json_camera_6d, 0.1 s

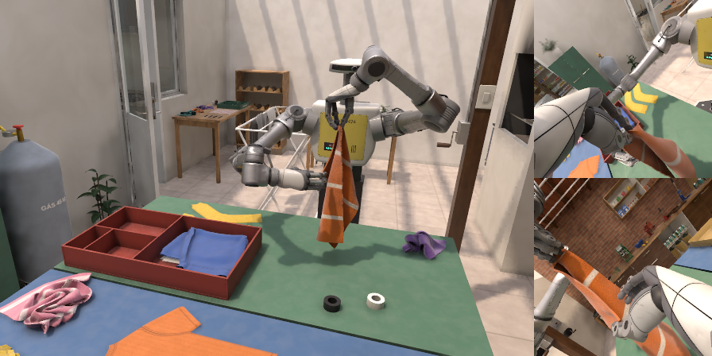R 178 -12 1332, 75 -8 66, 65 27 -71, 42, tips 14 22 134, 25 80 135, 6 80 135, -11 81 132. L 243 -181 1280, -2 94 35, 85 20 -49, 0, tips 17 -39 134, 25 -54 136, 2 -52 135, -11 -50 131. Base. Camera 1595, 2 -94 -34
{"right": {"position": [0.178, -0.012, 1.332], "rotation": [0.120, -0.960, -0.255, 0.650, 0.270, -0.710], "gripper": 0.042, "thumb": [0.014, 0.022, 0.134], "index": [0.025, 0.080, 0.135], "middle": [0.006, 0.080, 0.135], "ring": [-0.011, 0.081, 0.132]}, "left": {"position": [0.243, -0.181, 1.280], "rotation": [0.527, -0.283, 0.802, 0.850, 0.199, -0.488], "gripper": 0.000, "thumb": [0.017, -0.039, 0.134], "index": [0.025, -0.054, 0.136], "middle": [0.002, -0.052, 0.135], "ring": [-0.011, -0.050, 0.131]}, "base": [0.000, 0.000, 0.000]}

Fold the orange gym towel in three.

{"right": {"position": [0.188, -0.016, 1.338], "rotation": [0.108, -0.959, -0.261, 0.663, 0.265, -0.700], "gripper": 0.042, "thumb": [0.014, 0.021, 0.134], "index": [0.024, 0.080, 0.135], "middle": [0.006, 0.081, 0.135], "ring": [-0.011, 0.080, 0.132]}, "left": {"position": [0.243, -0.181, 1.280], "rotation": [0.527, -0.283, 0.801, 0.849, 0.199, -0.489], "gripper": 0.000, "thumb": [0.021, -0.071, 0.119], "index": [0.020, -0.033, 0.125], "middle": [0.005, -0.042, 0.129], "ring": [-0.011, -0.051, 0.132]}, "base": [0.000, 0.000, 0.000]}
